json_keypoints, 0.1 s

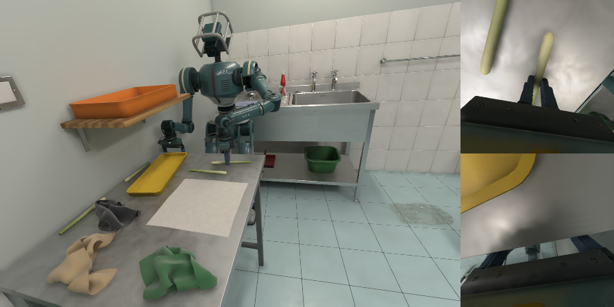R 387 -229 778, 0 0 -100, 0 -100 0, 110. L 529 162 838, 0 0 -100, -99 -17 0, 15. Base. Camera 1434 484 1330, -86 -29 -42, -27 96 -10
{"right": {"points": [386.5, -229.0, 897.9, 386.5, -164.0, 777.9, 386.5, -294.0, 777.9]}, "left": {"points": [529.0, 161.9, 958.5, 512.3, 158.8, 838.4, 546.5, 164.8, 838.5]}, "base": [0.0, 0.0, 0.000]}

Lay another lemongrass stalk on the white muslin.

{"right": {"points": [386.4, -229.0, 898.0, 386.4, -164.0, 778.0, 386.4, -294.0, 778.0]}, "left": {"points": [527.2, 165.0, 978.5, 512.7, 162.2, 858.4, 542.4, 167.6, 858.5]}}
